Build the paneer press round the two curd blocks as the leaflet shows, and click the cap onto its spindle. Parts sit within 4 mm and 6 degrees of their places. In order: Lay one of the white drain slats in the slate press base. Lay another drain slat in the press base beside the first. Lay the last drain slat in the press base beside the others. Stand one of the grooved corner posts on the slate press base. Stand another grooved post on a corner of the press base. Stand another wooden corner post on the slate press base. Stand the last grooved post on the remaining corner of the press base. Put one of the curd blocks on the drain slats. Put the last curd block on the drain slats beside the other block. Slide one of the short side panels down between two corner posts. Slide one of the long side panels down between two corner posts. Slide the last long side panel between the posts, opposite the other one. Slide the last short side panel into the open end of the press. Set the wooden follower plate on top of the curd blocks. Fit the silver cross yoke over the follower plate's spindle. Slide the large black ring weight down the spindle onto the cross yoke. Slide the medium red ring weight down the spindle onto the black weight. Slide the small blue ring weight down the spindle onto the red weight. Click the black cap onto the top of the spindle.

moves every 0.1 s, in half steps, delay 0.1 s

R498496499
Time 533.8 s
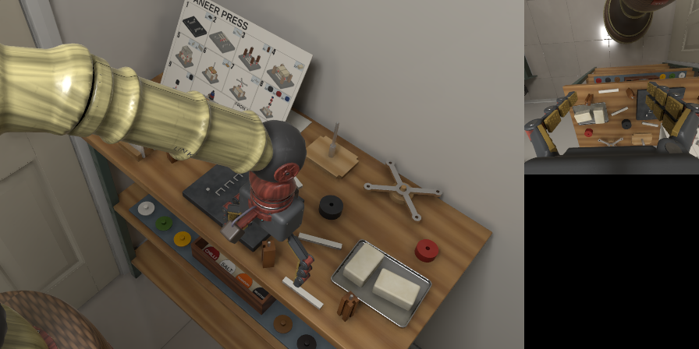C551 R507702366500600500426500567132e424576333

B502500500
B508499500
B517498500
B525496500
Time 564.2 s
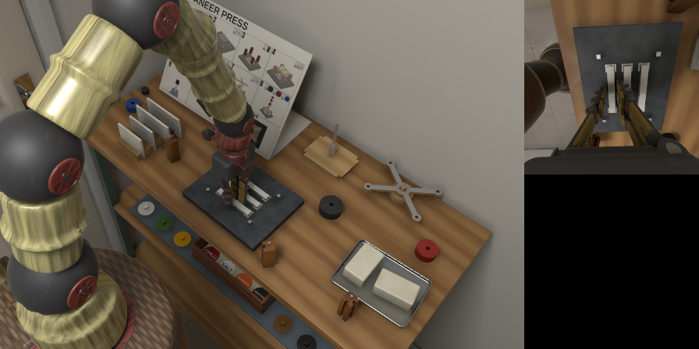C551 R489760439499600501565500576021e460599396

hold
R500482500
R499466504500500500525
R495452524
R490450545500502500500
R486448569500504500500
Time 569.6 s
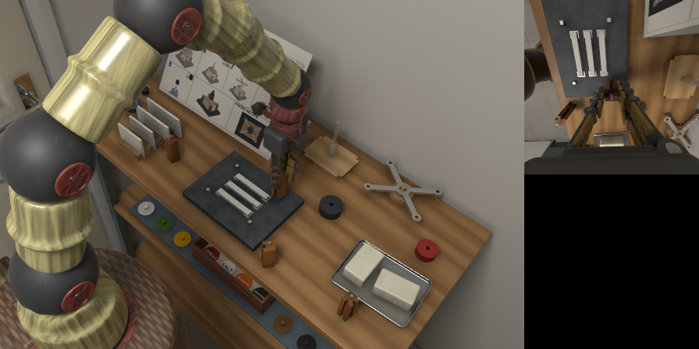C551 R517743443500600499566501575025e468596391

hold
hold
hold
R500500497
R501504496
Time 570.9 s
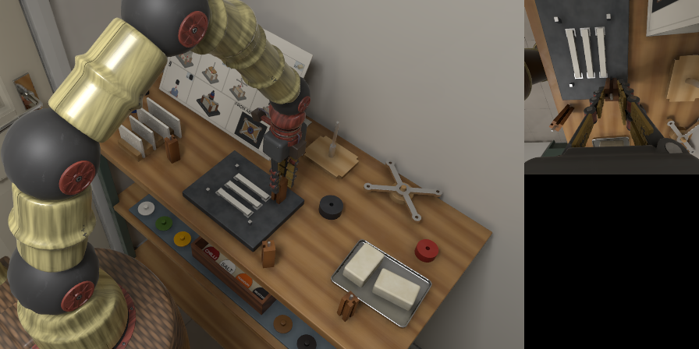C551 R517748443500600500566500575025e470598393

R500500497
hold
hold
R500496497
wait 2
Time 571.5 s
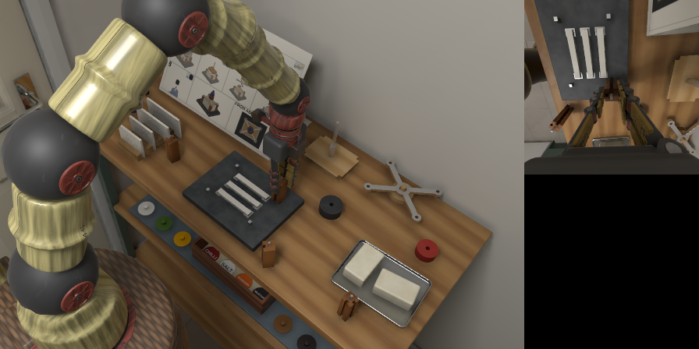C551 R517748443500600500566500575025e470599393

hold
R500498497500500500511
hold
hold
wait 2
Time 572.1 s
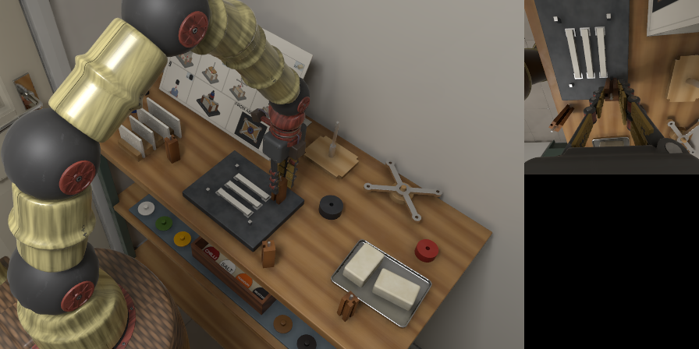C551 R517748443500600499566500575029e470599393

hold
hold
hold
R500478497
R501460496
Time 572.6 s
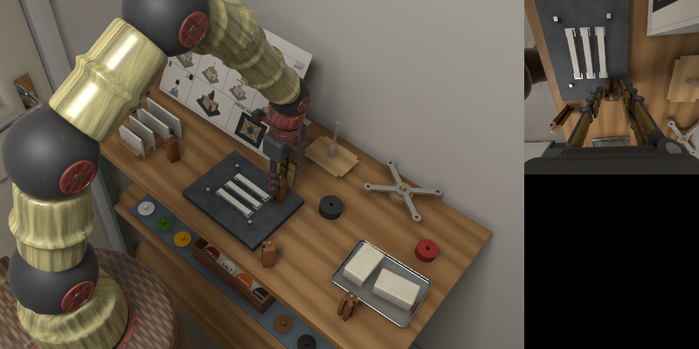C551 R517748443500600499566501575036e470599393

R500444490500498500500
R495442476500494500509
R492446460500482500500
R491456441500470500500
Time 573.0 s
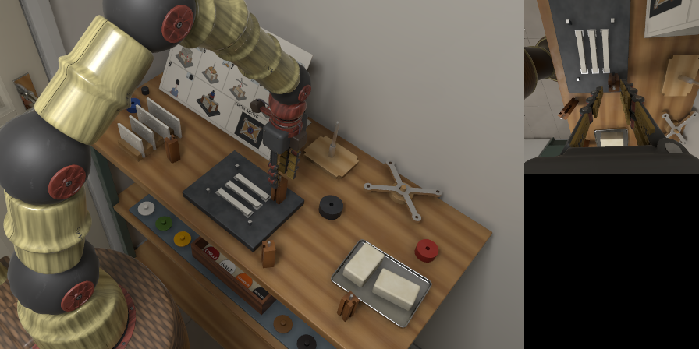C551 R516738441500600500563500577037e466593388

R491468434499462502500
R492476437499460502500
R491484441499460502500
R493488442500460500500
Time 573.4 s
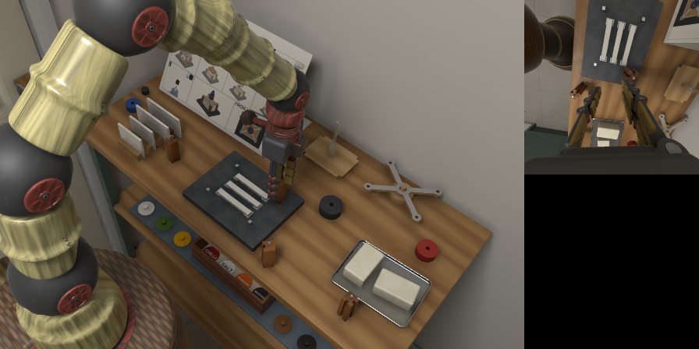C551 R514732428500600500541500591046e461587379

R491492441500460500500
R489492440500460500500
R491496438499460502500
R491500438500460500500
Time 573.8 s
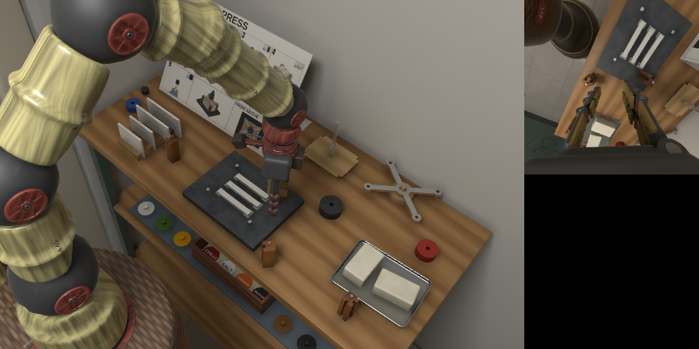C551 R512730417500600501513499599046e458584372

R490510433498460499500
R490516433498464499500
R491522448497476500500
R494522468
